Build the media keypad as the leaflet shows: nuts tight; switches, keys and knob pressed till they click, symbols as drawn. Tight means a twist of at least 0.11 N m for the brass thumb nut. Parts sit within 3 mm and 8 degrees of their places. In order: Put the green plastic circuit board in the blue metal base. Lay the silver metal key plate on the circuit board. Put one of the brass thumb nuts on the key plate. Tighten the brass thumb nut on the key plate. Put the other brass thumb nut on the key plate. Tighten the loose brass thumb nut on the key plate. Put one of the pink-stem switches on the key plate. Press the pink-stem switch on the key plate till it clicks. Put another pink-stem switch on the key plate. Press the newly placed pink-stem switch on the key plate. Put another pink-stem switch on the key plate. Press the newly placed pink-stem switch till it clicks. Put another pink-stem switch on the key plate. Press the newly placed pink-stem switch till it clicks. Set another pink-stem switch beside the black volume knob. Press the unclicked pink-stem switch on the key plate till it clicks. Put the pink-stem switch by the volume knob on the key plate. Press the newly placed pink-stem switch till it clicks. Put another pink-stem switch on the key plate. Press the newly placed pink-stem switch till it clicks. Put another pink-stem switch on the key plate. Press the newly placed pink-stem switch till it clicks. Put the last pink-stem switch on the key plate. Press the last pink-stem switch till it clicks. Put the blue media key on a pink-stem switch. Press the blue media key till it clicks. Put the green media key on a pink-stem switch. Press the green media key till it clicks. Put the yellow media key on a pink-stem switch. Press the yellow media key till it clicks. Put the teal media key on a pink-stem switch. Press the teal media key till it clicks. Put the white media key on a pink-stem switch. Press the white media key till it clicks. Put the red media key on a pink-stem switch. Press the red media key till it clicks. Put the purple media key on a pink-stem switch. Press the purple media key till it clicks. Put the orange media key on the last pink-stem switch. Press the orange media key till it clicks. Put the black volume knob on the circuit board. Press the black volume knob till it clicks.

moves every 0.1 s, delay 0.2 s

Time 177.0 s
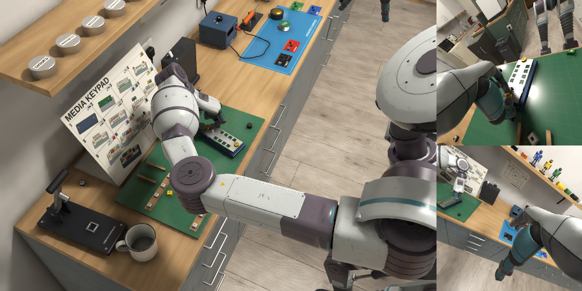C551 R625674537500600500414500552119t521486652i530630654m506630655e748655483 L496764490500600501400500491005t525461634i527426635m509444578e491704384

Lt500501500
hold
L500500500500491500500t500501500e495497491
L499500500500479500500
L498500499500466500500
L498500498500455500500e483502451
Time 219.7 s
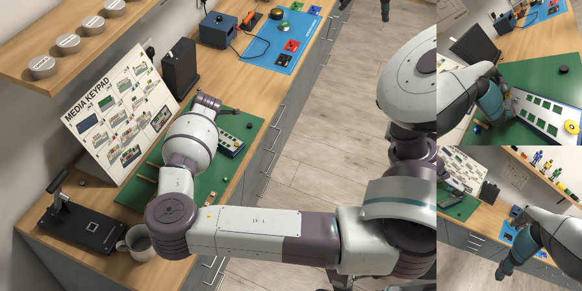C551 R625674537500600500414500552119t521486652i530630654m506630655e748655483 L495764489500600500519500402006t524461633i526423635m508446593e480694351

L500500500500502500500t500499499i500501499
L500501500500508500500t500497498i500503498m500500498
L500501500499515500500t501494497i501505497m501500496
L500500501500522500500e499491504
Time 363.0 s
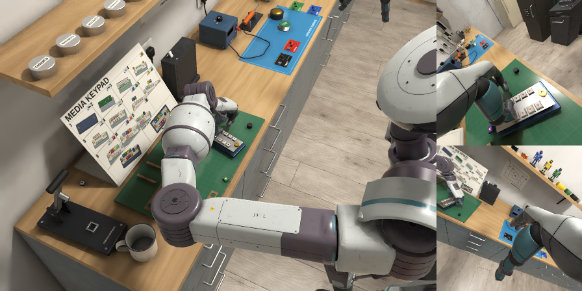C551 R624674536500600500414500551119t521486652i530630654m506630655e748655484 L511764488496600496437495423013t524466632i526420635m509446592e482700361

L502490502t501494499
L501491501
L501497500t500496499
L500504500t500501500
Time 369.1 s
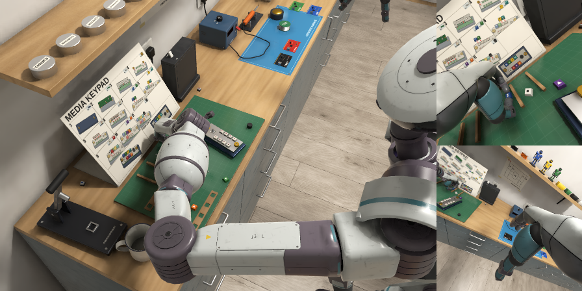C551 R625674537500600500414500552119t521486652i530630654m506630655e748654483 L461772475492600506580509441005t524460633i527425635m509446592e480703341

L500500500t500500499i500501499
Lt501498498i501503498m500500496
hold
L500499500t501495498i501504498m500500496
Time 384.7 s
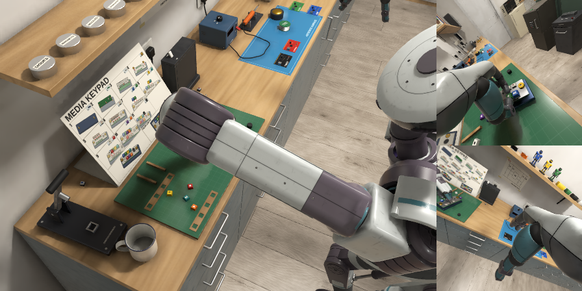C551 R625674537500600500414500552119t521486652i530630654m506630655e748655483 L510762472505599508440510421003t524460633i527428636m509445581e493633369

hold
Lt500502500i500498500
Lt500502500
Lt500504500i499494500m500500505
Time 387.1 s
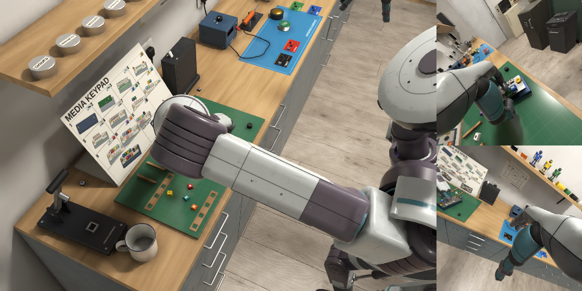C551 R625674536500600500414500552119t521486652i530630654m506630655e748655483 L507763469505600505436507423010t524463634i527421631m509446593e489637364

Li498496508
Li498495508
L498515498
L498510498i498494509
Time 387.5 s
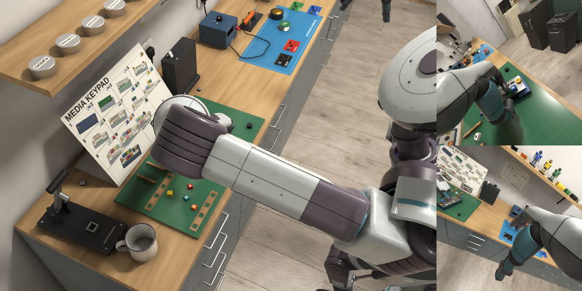C551 R625674536500600500414500552119t521486652i530630654m506630655e748655483 L507762469505600505436507423009t524463634i526421633m509446593e489637364

L497503498i498493508
L498495499
L496489498499501501500i498493505
L488488490500508501500e496501486
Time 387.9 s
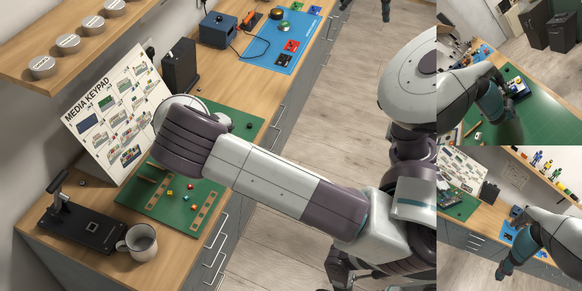C551 R625674536500600500414500551119t521486652i530630654m506630655e748655484 L507761468505600505436507424010t524463634i526421637m509446593e490636363

L477490479500515500500i501502497e486519472
L468496468500520499500i501505495e480535464
L463500463500523499500i501504495e480543463
L461502463500524499500i501502497e485539472
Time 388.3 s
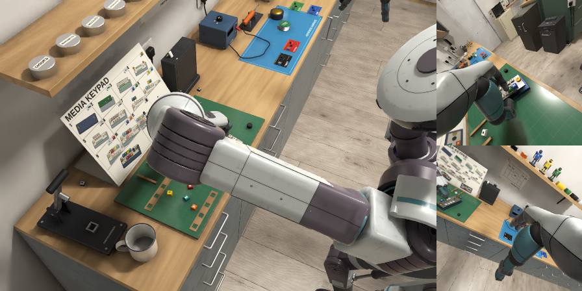C551 R625674537500600500414500552119t521486652i530630654m506630655e748655483 L502756464504600504427506431013t524464633i524415641m509446593e488637357

L462502464500524499500e491528486
L463501464499524499500e495519494
Re499500500 L464501464499525499500e495522496
L463500464499525499500e495525497
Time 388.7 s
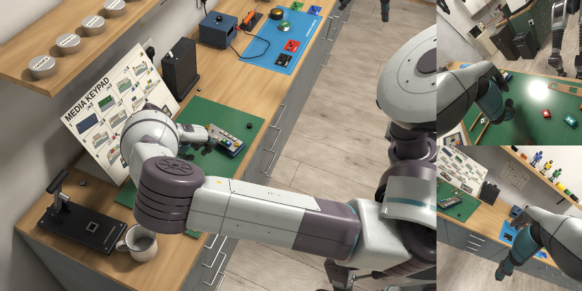C551 R624674536500600500414500552119t521486652i530630654m506630655e748654483 L486756448506600504408508460010t524463634i526420636m509446593e481653344

L464504465499523499500e497518503
L472514473498518499500e499515507
L483521484498512500500e499514511
L493524493498506500500e499514510
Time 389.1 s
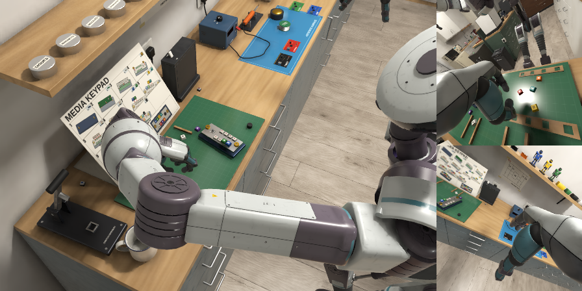C551 R625674537500600500414500551119t521486652i530630654m506630655e748655483 L470757432509600502401509495010t524463634i526420636m509446593e479662342

L498516499
L500510499
hold
hold
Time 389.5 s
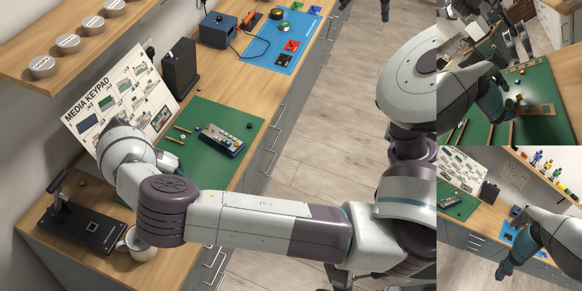C551 R625674537500600500414500552119t521486652i530630654m506630655e748655483 L466765428510600500401510506010t524463634i526420636m509446593e479667345

hold
hold
hold
hold
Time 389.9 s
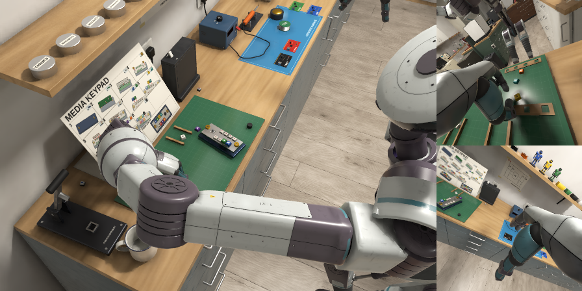C551 R625674537500600500414500552119t521486652i530630654m506630655e748655483 L466766427510600500401510505010t524463634i526420636m509446593e479668345

hold
L500503497500499500500
L501506493500497500500
L501509489500496500500
L500510489501495500500
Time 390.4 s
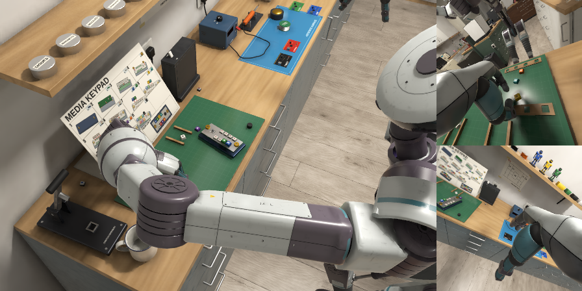C551 R625674537500600500414500552119t521486652i530630654m506630655e748655483 L466766427509600500401509505010t524463634i526420636m509446593e479668345

L500510492
L500508496
L500504500
hold
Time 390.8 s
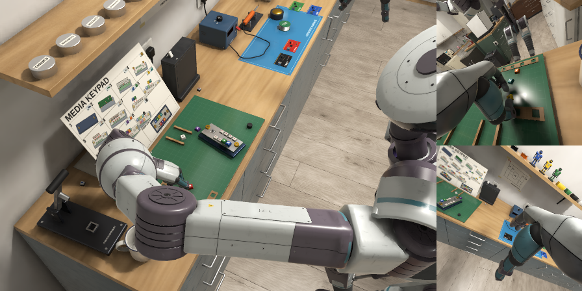C551 R625674537500600500414500551119t521486652i530630654m506630655e748655483 L466771423509600501400509499010t524463634i526420636m509446593e478670339

hold
L500501500t500501500
Li500502500
Lt500497500i500505500
L500500500i500505500
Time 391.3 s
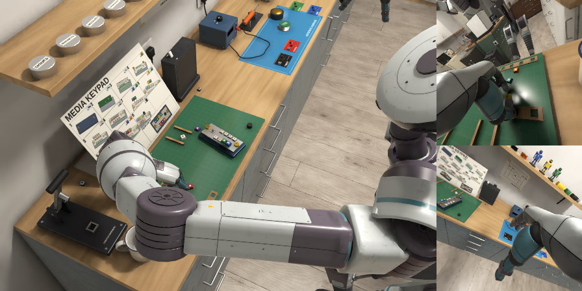C551 R625674537500600500414500552119t521486652i530630654m506630655e748655483 L466771423509600501400509499010t524463633i526420636m509446593e478670339

L500499500i501506500
Lt500497500i501506499
Li501506500
Lt500497500i501505500
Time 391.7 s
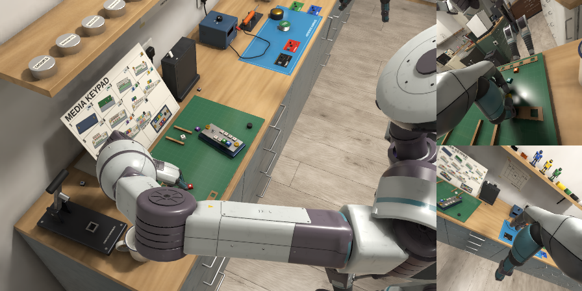C551 R625674537500600500414500552119t521486652i530630654m506630655e748655483 L466771423509600501400509499004t524461633i527426636m509446593e478670339

Lt500500499i500501499
Lt500498498i500503498m500500497
L500496500t500497498m500501496
L500489500t501495498i501504498
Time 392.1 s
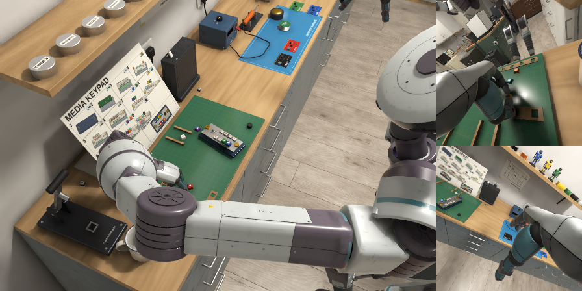C551 R625674537500600500414500552119t521486652i530630654m506630655e748655483 L466771423509600501400509499003t524460634i527428636m509446593e478670339

L500479500m500500496
L501471502500499500500m500500496
L507470510500495500500m500500496e502481499
L515475519499491500500m500500496
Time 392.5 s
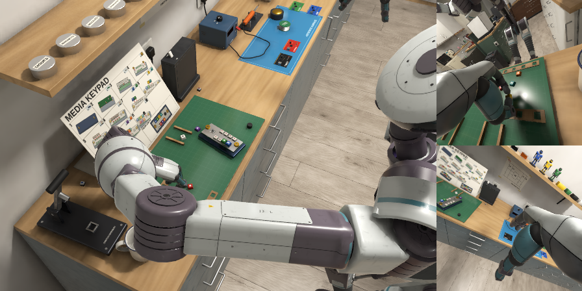C551 R624674537500600500414500552119t521486652i530630654m506630655e748655483 L466765423509600501400509499003t524460633i527428636m509446588e478667338

L524485531500486500500
L531496539500481499500m500499497
L533500543500479499500
L533500544501479500500e502491509
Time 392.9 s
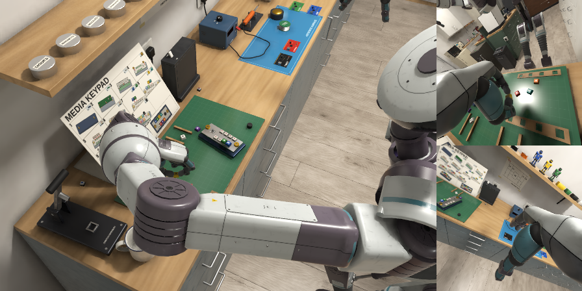C551 R625674537500600500414500552119t521486652i530630654m506630655e748654483 L474756433509600502402509483003t524460633i527428636m509446583e479660338

L534499544502479500500
L535499544502479500500
L535500544502479500500
L534501544502479500500
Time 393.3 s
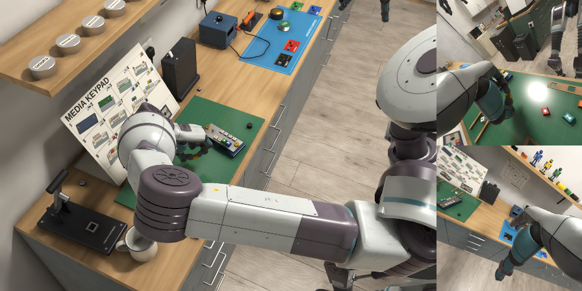C551 R625674537500600500414500552119t521486652i530630654m506630655e748654483 L488756452508600504412509453003t524460633i527428636m509445582e480657343

L533501542502480500500
L530502538502482500500
L521508526501488500500
L510511513501494500500
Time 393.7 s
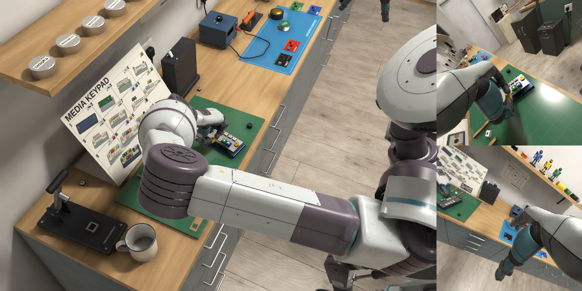C551 R625674537500600500414500552119t521486652i530630654m506630655e748654483 L503756470507600506430509429003t524460633i527428636m509445582e482652352

L502508504
hold
hold
L501500500
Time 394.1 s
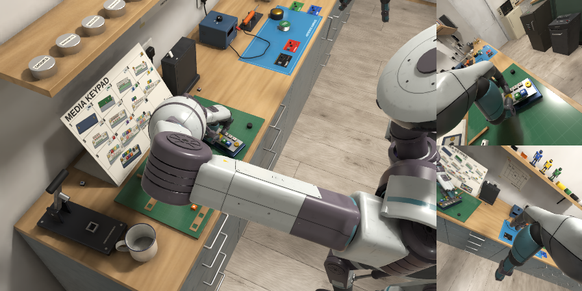C551 R625674537500600500414500551119t521486652i530630654m506630655e748654483 L507760476506600507436509424003t524460633i527428636m509445582e484651358

L501500501
hold
hold
hold
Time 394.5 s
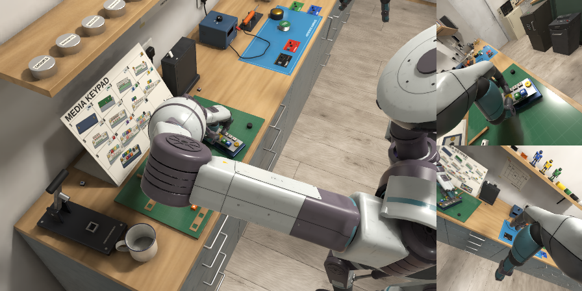C551 R625674537500600500414500552119t521486652i530630654m506630655e748654483 L507759476506600507436510424003t524460633i527428636m509445582e483651358

L501503499501497500500
L502505499501494500500
L502506499
L501505499
L500504500
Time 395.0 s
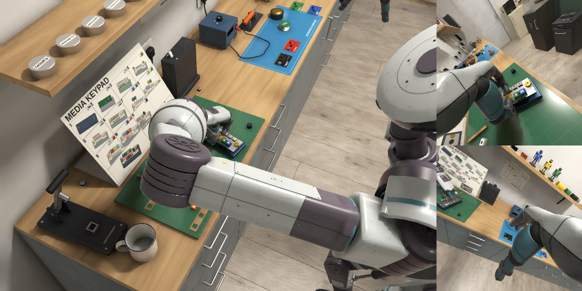C551 R625674537500600500414500552119t521486652i530630654m506630655e748654483 L507761476506599508439510421003t524460633i527428636m509445582e483651357

hold
hold
hold
Lt500498499i500502499
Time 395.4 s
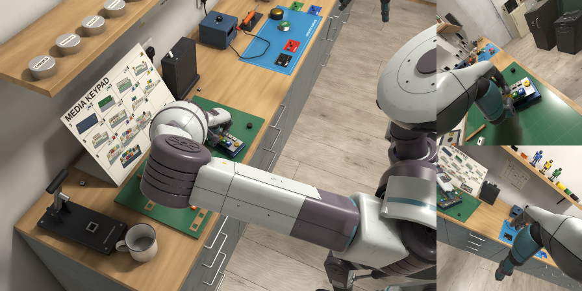C551 R625674537500600500414500552119t521486652i530630654m506630655e748654483 L507762475506599509440510421003t524460633i527429635m509445582e483651357

Lt500499500i500500501
Lt500501500i500499500
hold
Lt500502500i500498500
Lt500502500i500498500
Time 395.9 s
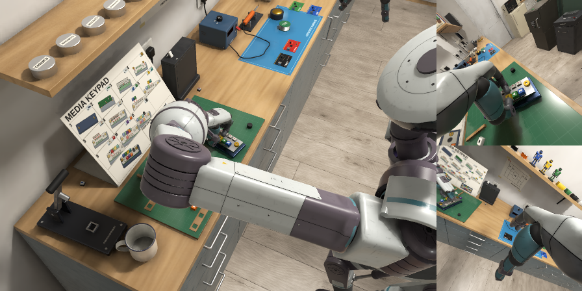C551 R625674537500600500414500552119t521486652i530630654m506630655e748654483 L507762475506599509440510421004t524461633i527428636m509445582e483651357

Lt500505500i499494500m500500501
Lt500504500i499493500m500501505
Lt500501500m500500507
Lm500500508
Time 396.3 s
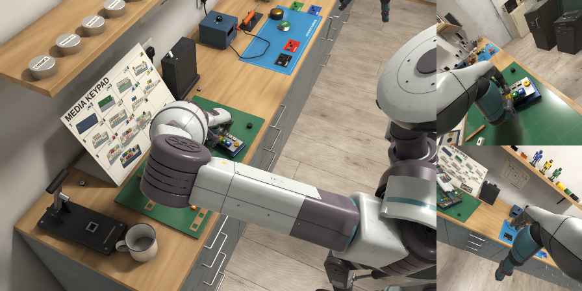C551 R625674537500600500414500552119t521486652i530630654m506630655e748654483 L507762475506599509440510421009t524464633i527424635m509445582e483651357

L500497500m500500506
L499493499
L496491496498501501500m500500502
L491494491497503502500
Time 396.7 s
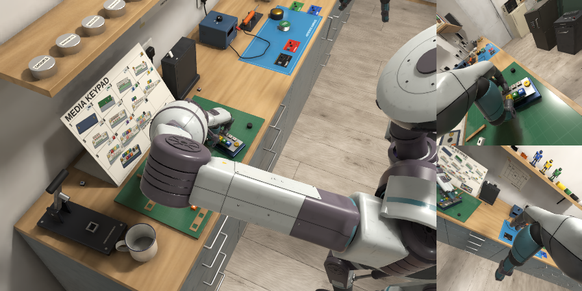C551 R625674537500600500414500552119t521486652i530630654m506630655e748654483 L507761475506599509440510421011t524464633i526420636m509446591e483651357

L489500490497504502500
L492507493
L497511497499501501500
L499512499
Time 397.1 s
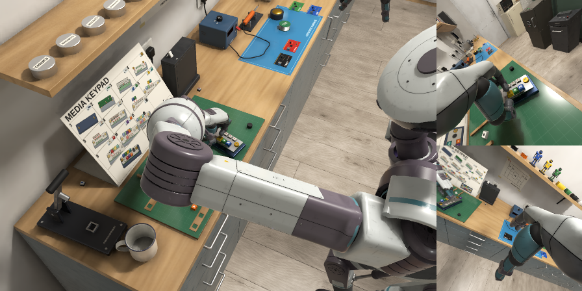C551 R625674537500600500414500552119t521486652i530630654m506630655e748654483 L503760472504600505437506423011t524464633i526420636m509446592e484648356

L500513499i499499501
L499515499499500500500
L499515498
Li499498504
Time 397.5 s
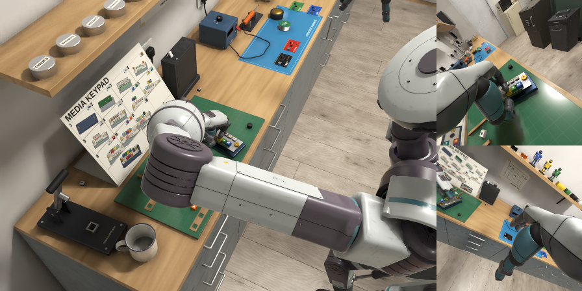C551 R625674537500600500414500552119t521486652i530630654m506630655e748654483 L504762472503600505436506423010t524464633i527421632m509446592e483650356

Li499497506
hold
Li498497507
L498514498i498496507
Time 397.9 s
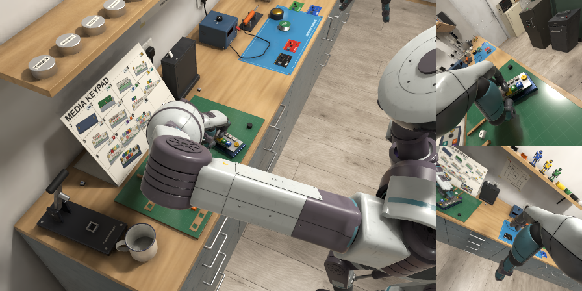C551 R625674536500600500414500552119t521486652i530630654m506630655e748654483 L504762472504600506437507423010t524464633i527421632m509446592e483651356

Li498496508
L498511498
L498504498i498495508
L498497498499501501500i498494507
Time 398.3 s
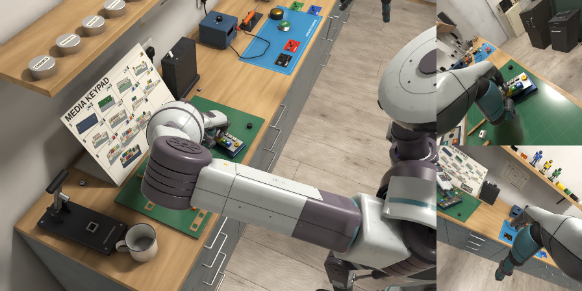C551 R625674536500600500414500552119t521486652i530630654m506630655e748654483 L504762472504600506437507423010t524464633i526421633m509446592e483651356

L498488497499503501500i498494506
L495486490499510501500
L491490479500521501500i500501498
L488497470500529500500i501504495
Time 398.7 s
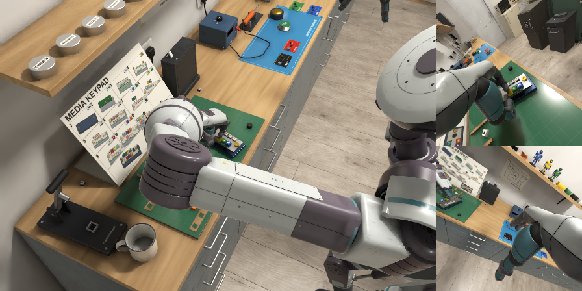C551 R624674537500600500414500551119t521486652i530630654m506630655e748654483 L503758470504600505434506426013t524464633i525416641m509446592e484649355

L486500466500533499500i501504495e494520495
L484501465499534498500i501502497e497514501
L485501465499535499500
L487500466499535499500
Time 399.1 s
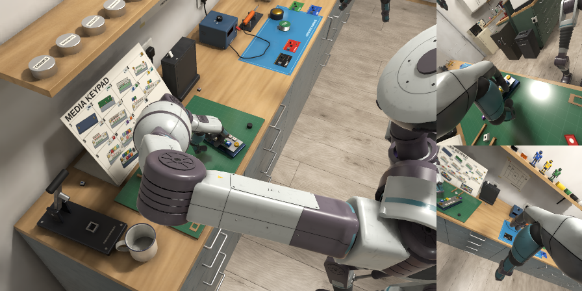C551 R625674536500600500414500552119t521486652i530630654m506630655e748654483 L497756457505600504408506460011t524464633i526419636m509446592e481654350

L486499466498535499500
L486501465498535499500
L486501466498535500500
L486501466498535500500e502495509
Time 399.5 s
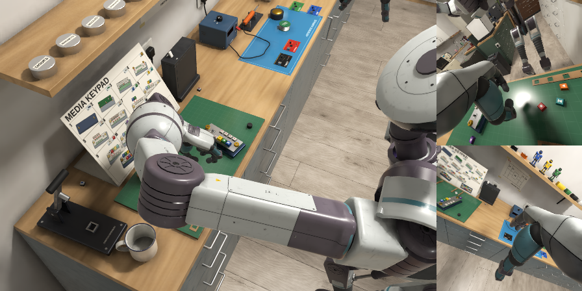C551 R625674537500600500414500552119t521486652i530630654m506630655e748655483 L491756442508600501401508511011t524464633i526420636m509446592e481658351

L486500465497535500500e502491507
Re500500501 L488506468497532500500e502496504
L490516475498526500500e500503503
Re501498500 L493524482498517500500e499508505
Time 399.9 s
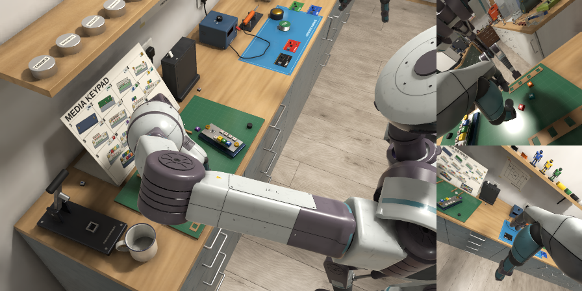C551 R625674537500600500414500551119t521486652i530630654m506630655e748655483 L485757427508600496419508558011t524464633i526420636m509446592e481658352

L497523491498508501500
L499513499
hold
L500500501
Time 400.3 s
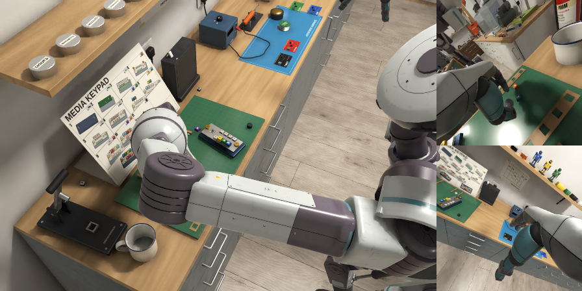C551 R624674537500600500414500552119t521486652i530630654m506630655e748654483 L483765421507600494433509573011t524464633i526420636m509446592e481659353

hold
hold
hold
hold
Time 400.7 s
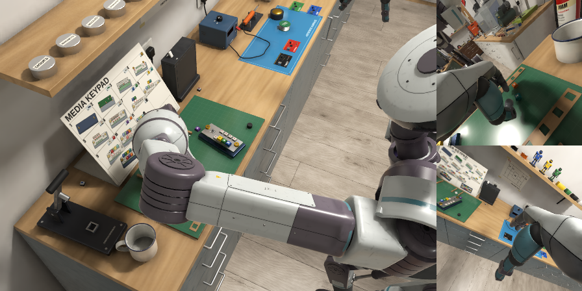C551 R625674537500600500414500552119t521486652i530630654m506630655e748654483 L483766421506600493433509573011t524464633i526420636m509446592e481661354

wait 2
L496505495500502500500
L492510492500504499500
L492513492
L494513495500502500500
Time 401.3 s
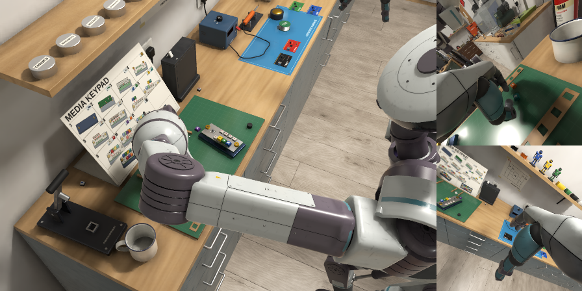C551 R625674537500600500414500552119t521486652i530630654m506630655e748654483 L482767420506600493434509575011t524464633i526420636m509446592e481661354

L497509498
hold
L501500500
hold
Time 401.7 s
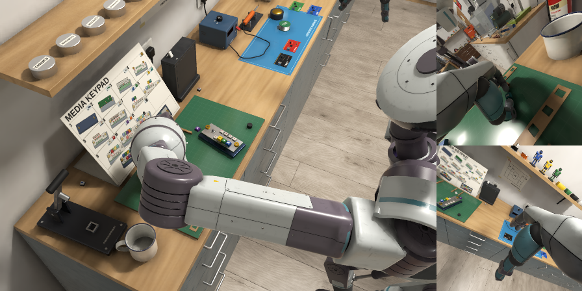C551 R624674537500600500414500552119t521486652i530630654m506630655e748654483 L480772418507600493436510576011t524464633i526420635m509446592e480664353

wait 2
Li500502500
Lt500496500i500505500
hold
Li501505500
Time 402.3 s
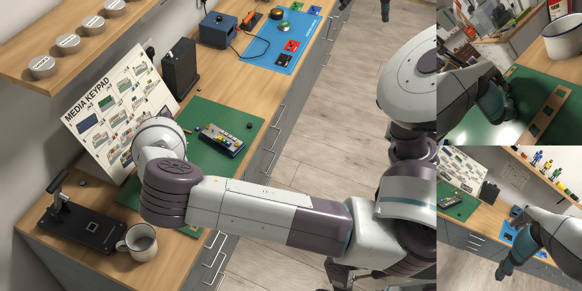C551 R625674537500600500414500552119t521486652i530630654m506630655e748654483 L480772418507600493436510576011t524464633i526420635m509446592e480664353

Lt500497500i501505500
Li501505500
Lt500497500i501505500
Lt500501499i500501499
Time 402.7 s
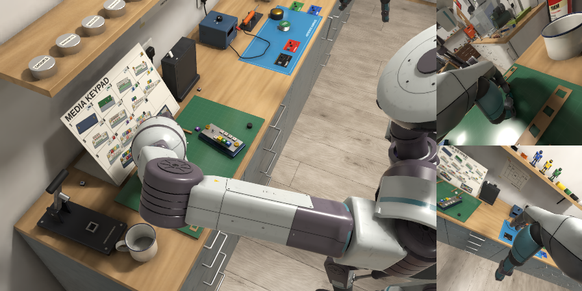C551 R625674537500600500414500552119t521486652i530630654m506630655e748654483 L480772418507600493436510576004t524460633i527426636m509446592e480664353

Lt500499499i500503498m500500499
Lt500498498i500503497m500501496
L499500500t500496499i500504499
L499496500m500500496
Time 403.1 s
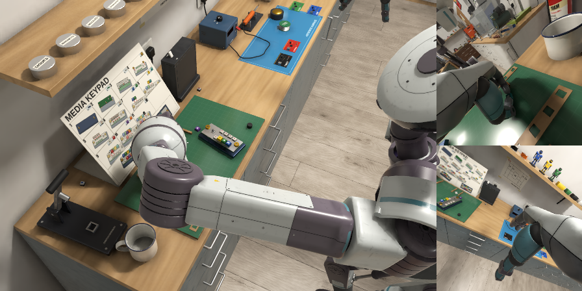C551 R625674537500600500414500552119t521486652i530630654m506630655e748654483 L480772418507600493436510576003t524460633i527428635m509446592e480664353

L500491500m500500496
L500482500m500500496
L501474501500499500500t501496498m500500496
L502470506500495500500e503481497
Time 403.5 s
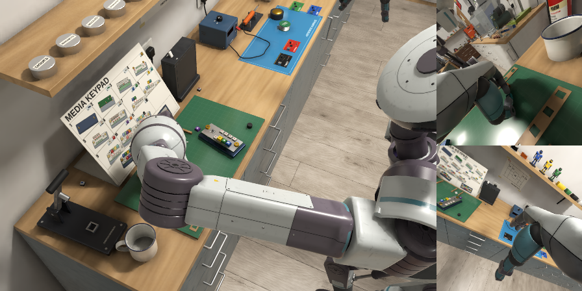C551 R624674537500600500414500552119t521486652i530630654m506630655e748654483 L480770418506600493436510576003t524460634i527428636m509446587e480663353

L505472512500490500500m500499497
L509482523500481500500
L512492533500473499500
L513499537500469499500
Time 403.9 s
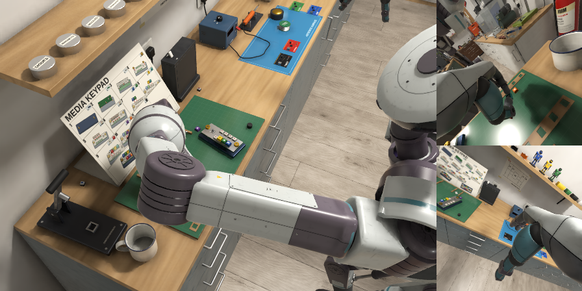C551 R625674537500600500414500552119t521486652i530630654m506630655e748654483 L481758421506600494431509571003t524460633i527428636m509446583e481656351

L513501538500468499500e500506507
L514501538501468499500
L515500537501468500500
L515499537501468500500
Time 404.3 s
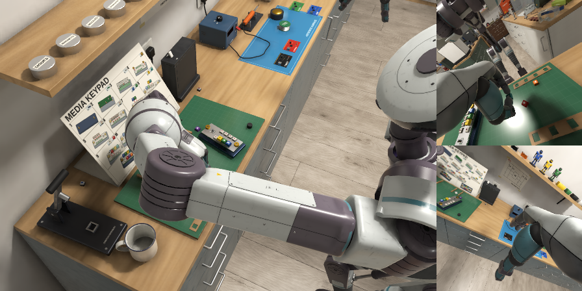C551 R624674537500600500414500552119t521486652i530630654m506630655e748655484 L486756436509600496407510536003t524460633i527428636m509445582e481658355

L515501537502468500500
L514501538502467500500
L514500538502467500500e500495496
L515500537502468500500e501489498
